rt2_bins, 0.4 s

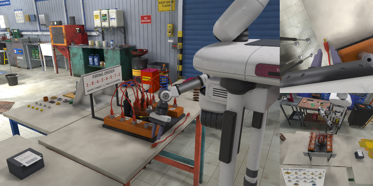R 568 -16 58, 1 34 -94, 100 -2 0, 28. Base. Camera -129 823 662, 66 -69 -31, -73 -68 -4

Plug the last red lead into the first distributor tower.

0 128 135 103 128 128 132 190 128 128 128
